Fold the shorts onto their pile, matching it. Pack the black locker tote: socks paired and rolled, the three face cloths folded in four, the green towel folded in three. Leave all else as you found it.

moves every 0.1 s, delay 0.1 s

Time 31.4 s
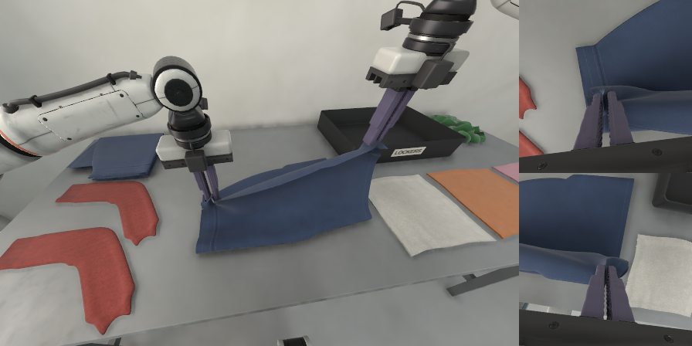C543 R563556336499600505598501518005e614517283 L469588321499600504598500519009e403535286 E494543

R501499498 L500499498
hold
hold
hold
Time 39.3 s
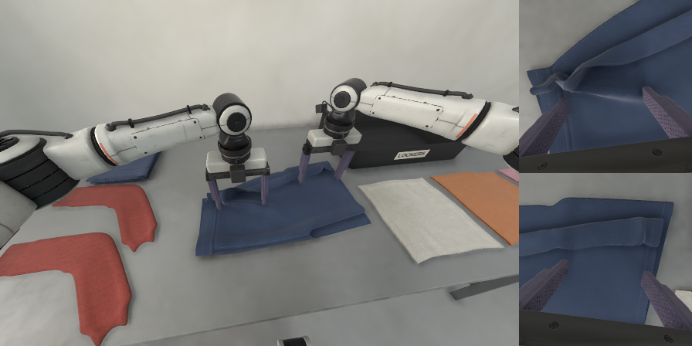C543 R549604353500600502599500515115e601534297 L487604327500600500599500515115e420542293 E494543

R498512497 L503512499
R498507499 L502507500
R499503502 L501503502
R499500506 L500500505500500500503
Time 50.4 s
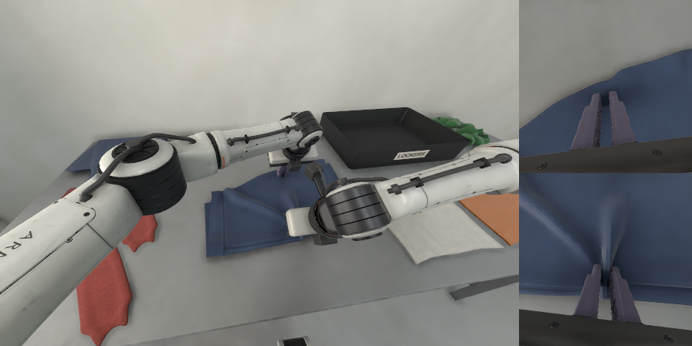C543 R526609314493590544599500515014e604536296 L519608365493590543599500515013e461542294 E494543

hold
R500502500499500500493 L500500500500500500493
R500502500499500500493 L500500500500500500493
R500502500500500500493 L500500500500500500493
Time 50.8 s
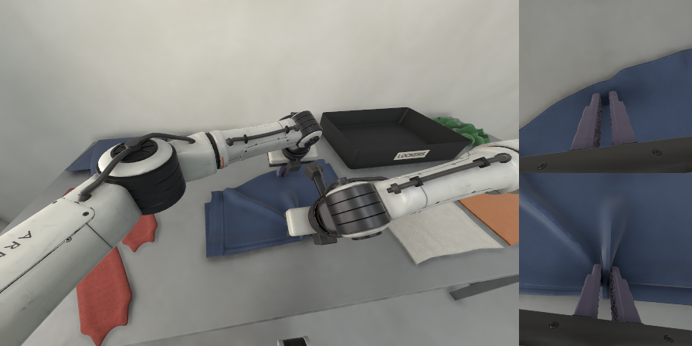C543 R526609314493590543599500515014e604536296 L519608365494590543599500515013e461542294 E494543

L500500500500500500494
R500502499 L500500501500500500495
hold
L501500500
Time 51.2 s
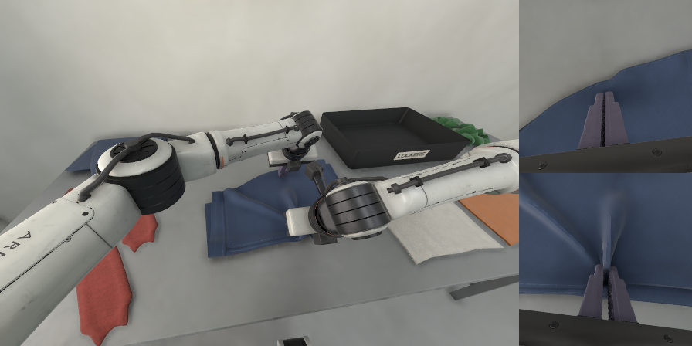C543 R527609314493590544599500515008e604536296 L519608365493590543599500515000e461542294 E494543

hold
hold
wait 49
R500500500 L500496500500500500514
R500497500 L500493500500500500512
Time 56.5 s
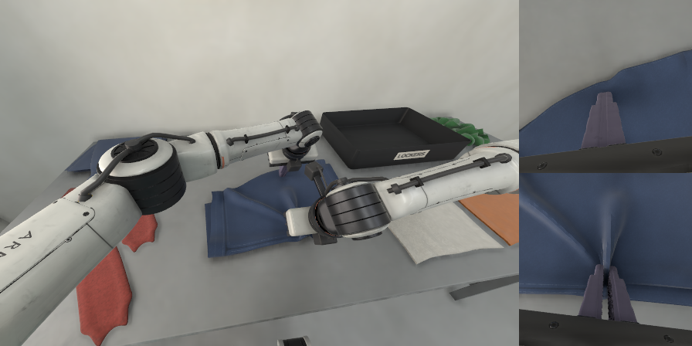C543 R526609314493590544599500515008e604535296 L519608365494590543599500515000e461542294 E494543

R500493500499500500500 L500491500
R500489500 L500491500500500500527
R500487501499500500500 L499493500
R499485501 L499496500499500500538
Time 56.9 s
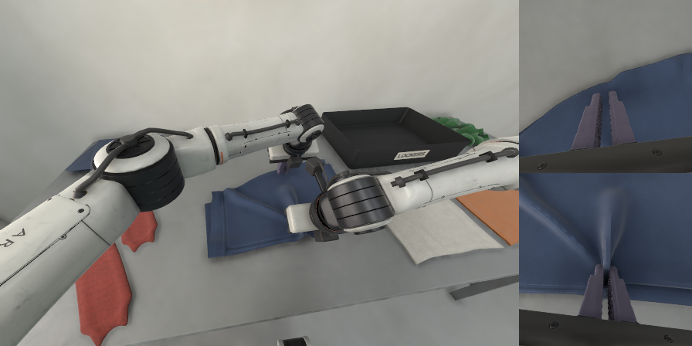C543 R526605314493590543599500515008e605533295 L519604365494590544599500515012e461540294 E494543

R500484502499500499500 L500498499
R500484501 L500498499500500500533
R500486501499500500500e499490498 L499498499
R499488501e501490498 L499498499500500500510
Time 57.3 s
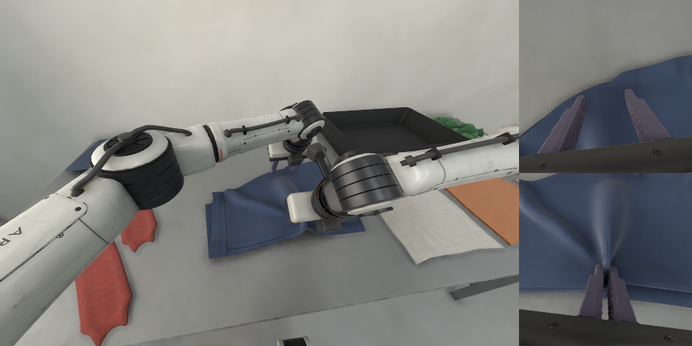C543 R526599314494591541599500515008e605530295 L519603365494590543599500515070e461540294 E494543

R500491501
R500494500
R500497500
hold
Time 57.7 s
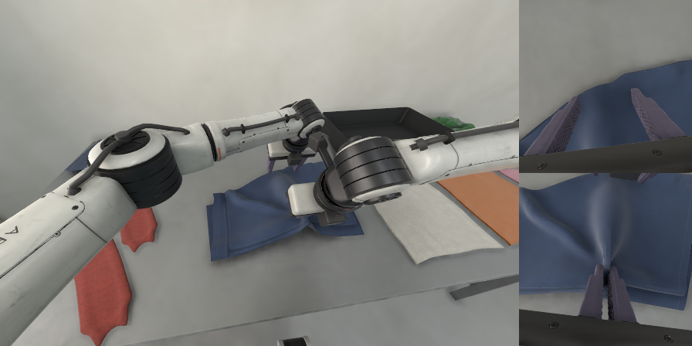C543 R526595315494591541599500515008e605527294 L518603364494590543599500515080e460539294 E494543

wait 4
L500501500
L500503499500500500497
L500506499
L500507500
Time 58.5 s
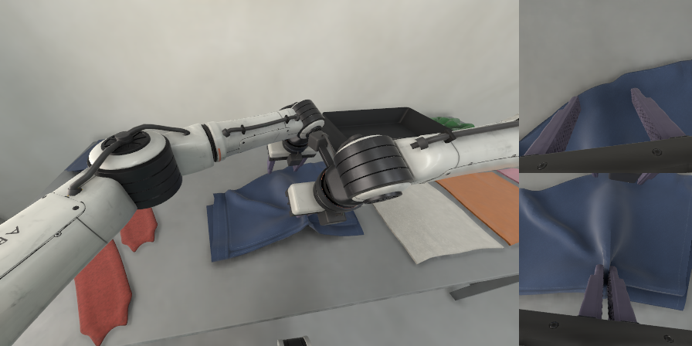C543 R526595315494591541599500515008e605527294 L519604364494590543599500515080e460540294 E494543

L501508500
L501509499500500500496
L501508499
L501507500
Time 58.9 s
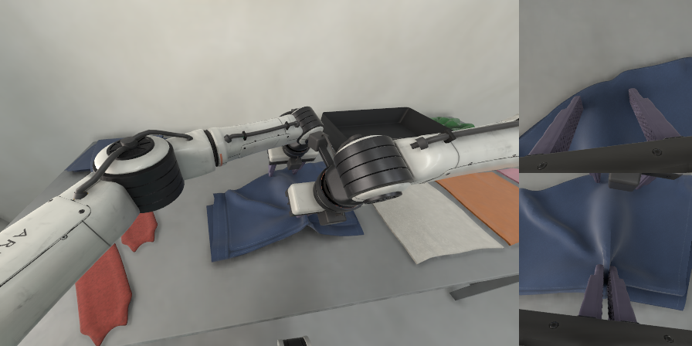C543 R526595315494591541599500515008e605527294 L519607364494590543599500515073e461542294 E494543

L501506500500500500497
L500504499
hold
L500502500
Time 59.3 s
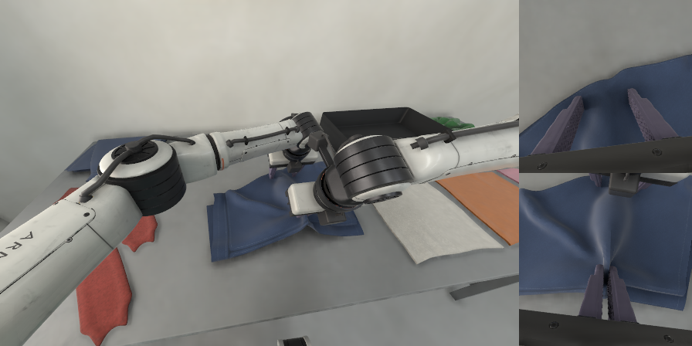C543 R526595315494591541599500515008e605527294 L519609364493590543599500515070e461543294 E494543

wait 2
L500502500500500500494
L500503500500500500490
hold
L500502500500500500497
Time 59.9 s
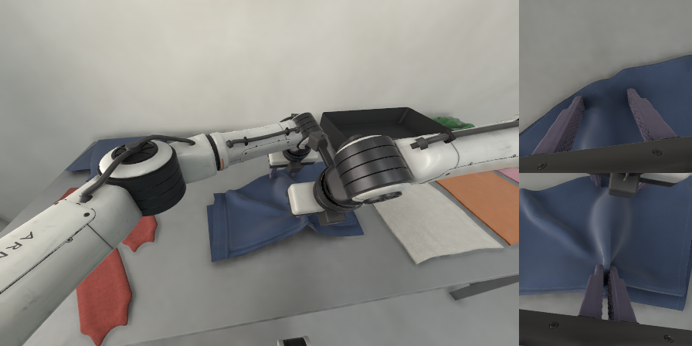C543 R526595315494591541599500515008e605527294 L519609364493590543599500515061e461543294 E494543

hold
hold
L500503500500500500494
hold
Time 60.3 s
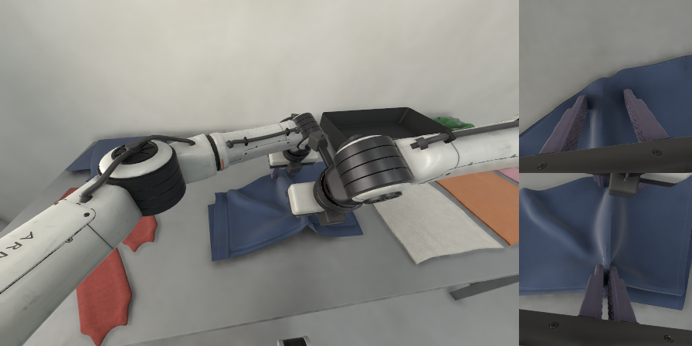C543 R526595315494591541599500515008e605527294 L519609364493590543599500515052e461543294 E494543

hold
L499503500499500500494
hold
hold
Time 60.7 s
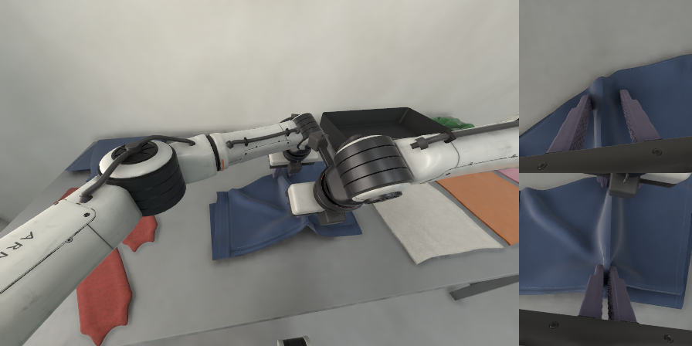C543 R526595315494591541599500515008e605527294 L519609364493590543599500515046e461543294 E494543

L500502500500500500493
hold
hold
L500503500500500500495
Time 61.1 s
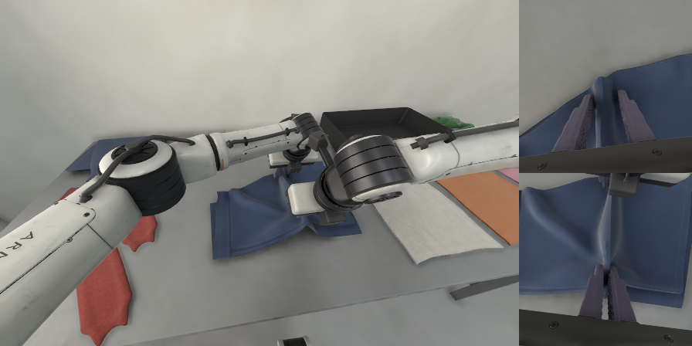C543 R526595315494591541599500515008e605527294 L519609364493590543599500515040e461543294 E494543

hold
hold
L499503500499500500493
hold
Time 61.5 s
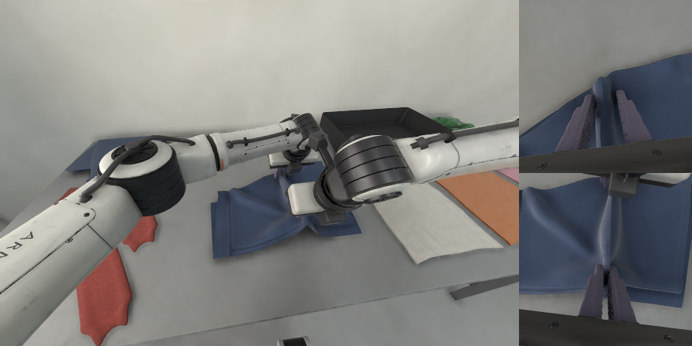C543 R526595315494591541599500515008e605527294 L519609364493590544599500515028e461543294 E494543

hold
L500502500500500500494
hold
hold
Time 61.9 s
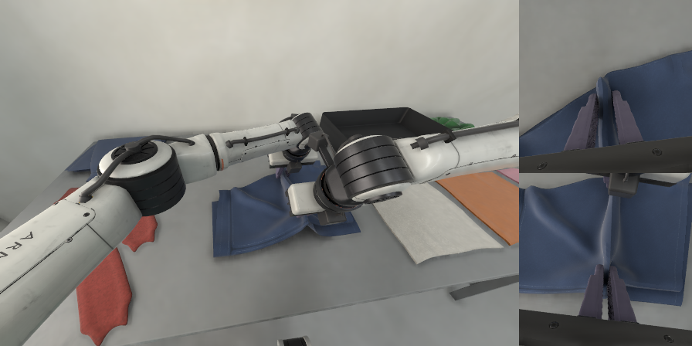C543 R526595315494591541599500515008e605527294 L519609364494590543599500515022e461543294 E494543

L500503500500500500493
hold
hold
L499503500499500500494
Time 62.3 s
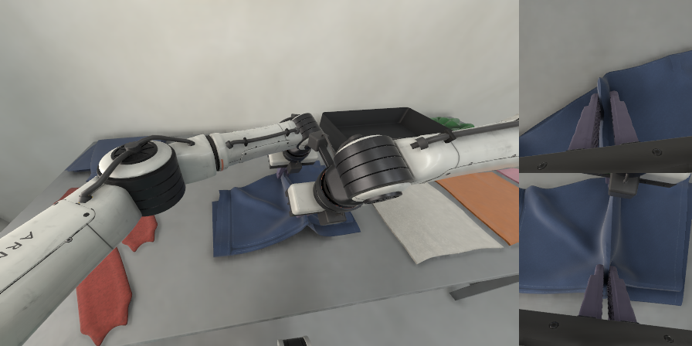C543 R526595315494591541599500515008e605527294 L519609364494590544599500515016e461543294 E494543

hold
hold
L500502500500500500493
L500502500500500500493
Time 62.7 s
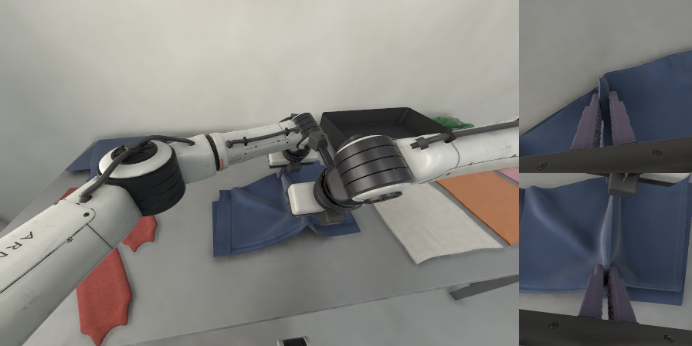C543 R526595315494591541599500515008e605527294 L519609364494590543599500515013e461543294 E494543

L500503500500500500495
L500503500499500500495
L500502500499500500495
hold
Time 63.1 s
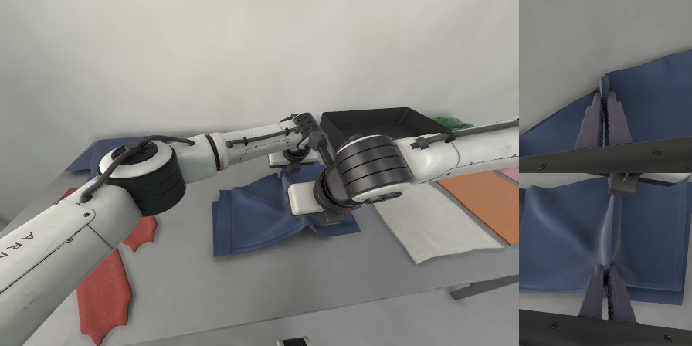C543 R526595315494591541599500515008e605527294 L519609364494590543599500515008e461543294 E494543

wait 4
R500499500501500500500 L499498500
R500498500502500500500 L499492500499500500500
R499496499 L498484500
R498494499 L497478500
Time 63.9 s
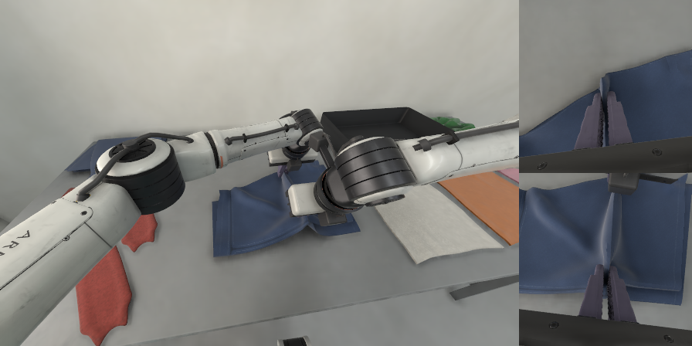C543 R526594314494590542599500515008e605527294 L519607364494590542599500515008e461542294 E494543

R498492499500499500500 L496473501
R498491499 L496471501500499500500
R498491499 L496471500500499499500
R497490499500499499500 L495473499500499499500
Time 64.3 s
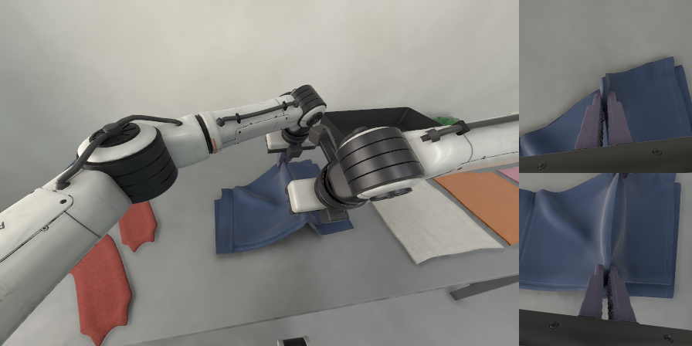C543 R525590314493590542599500516008e604525294 L517593364494590542599499516008e458535294 E494543

R496488499 L494475499e494483500
R496486499500499499500 L493477499500498500500
R496483499500498499500 L492477498500498499500
R495481498500497499500 L491477497500498499500
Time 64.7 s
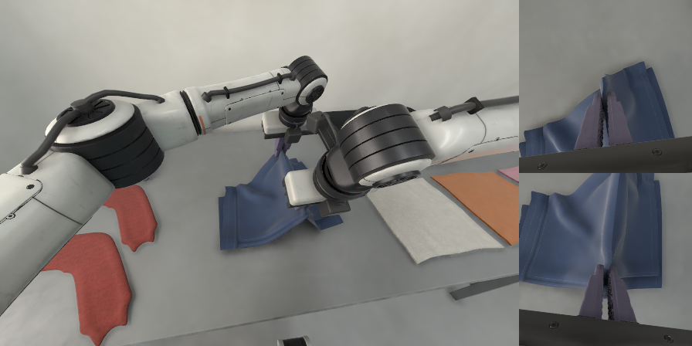C543 R524585314494590542598498518008e602522295 L514584364494590542598498518008e456530294 E494543

R494479498501497499500 L488477498501497499500
R494477498501497499500 L488478497501497499500
R493477498501497498500e494482499 L487479497501497498500
R494477498501497498500 L487480496500496498500
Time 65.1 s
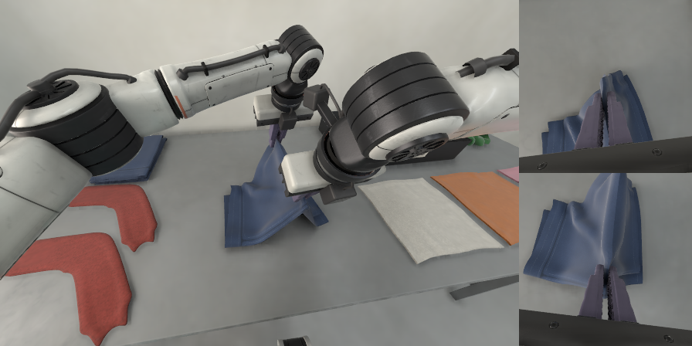C543 R521574313493590543597496523008e599515294 L509573362494590544597496523008e449525295 E494543

R494478498501496498500 L486480496500496498500
R495481498501496498500 L488482496501496499500
R497489499 L493489498501497499500
hold
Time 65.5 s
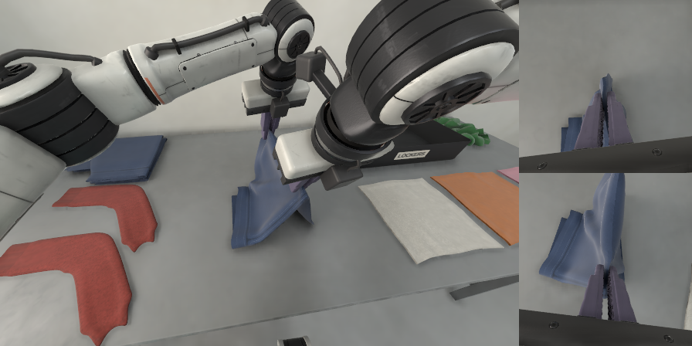C543 R519566312494590544596493527008e597510294 L504566361494589544596493528008e445521294 E494543

hold
hold
hold
hold
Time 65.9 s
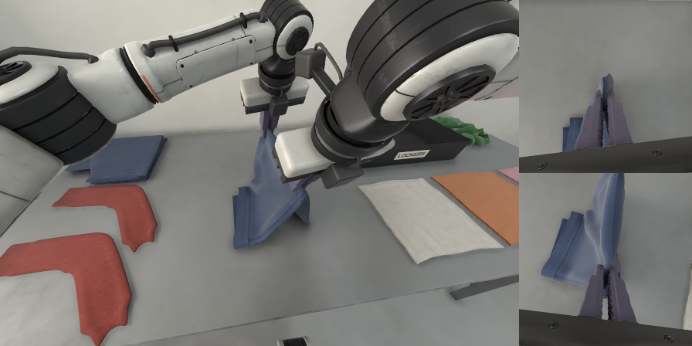C543 R519566312494589544596493527008e597510294 L504566361493589544596493528008e445521294 E494543

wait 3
R498492500500497499500 L494493498500498499500
R497485499501494498500 L487487495500495498500
R497482499502493496500 L484483494501493497500
R498482500502492496500 L483483494502492496500
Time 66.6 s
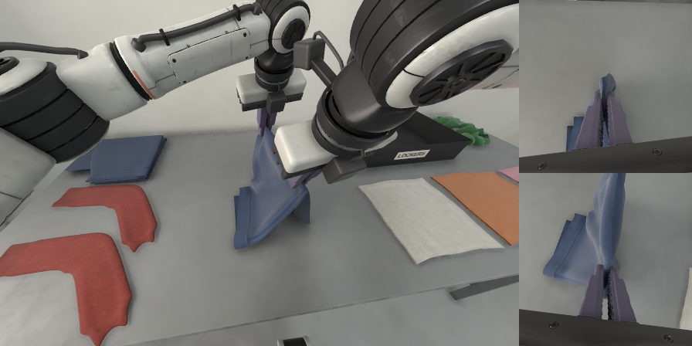C543 R518563312493589544595492532008e597509293 L501563360493589544595492531008e442520294 E494543

R498483501501491496500 L482483494502491495500
R499483502502491495500 L481483494501490495500e482490496
R499483502503490494500 L481483493501489495500
R500484502502489494500 L482484491502489495500
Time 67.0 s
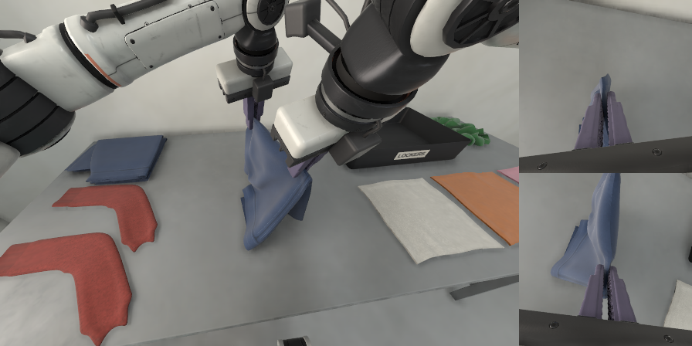C543 R517554312493588546588483545007e595505292 L492554357493589546588483545007e432516292 E494543

R500484504502489494500 L482484490502489494500
R500484504503489494500 L481485490502488494500
R500485504503489494500 L481486490502488494500
R500487505503489494500 L482486490502488494500
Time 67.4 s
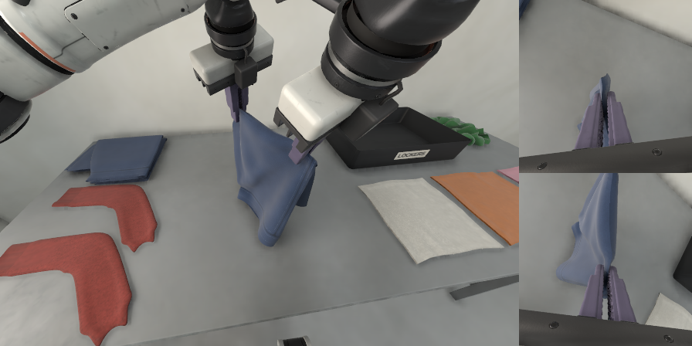C543 R517547314493587548577474559007e595503291 L484548352493587548577474559007e424515290 E494543

R500487506503489494500 L483487489502488494500e482490492
R500488506503489494500 L485488489503489494500e482485489
R499489505503489494500 L486489489503489494500e484489490
R499489506503490494500 L487489488502490494500e485490490
